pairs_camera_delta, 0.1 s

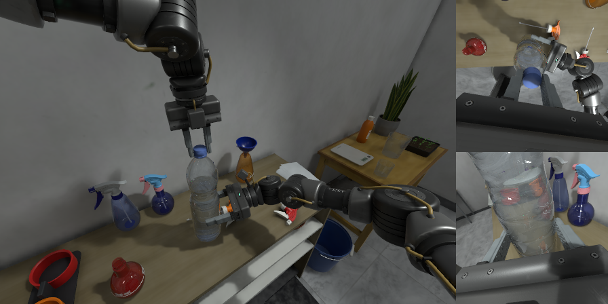R -62 179 602, -95 29 -8, -23 -54 81, 77. L -69 -6 477, 6 83 56, 94 -23 24, 32. Camera 630, 0 -83 -56

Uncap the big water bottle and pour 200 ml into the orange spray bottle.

R: position x=+0 y=-2 z=-2 rotation rx=-0.1 ry=-0.2 rz=+0.3 grip=-6 | L: position x=+0 y=+0 z=-1 rotation rx=+0.0 ry=-0.1 rz=+0.0 grip=-32
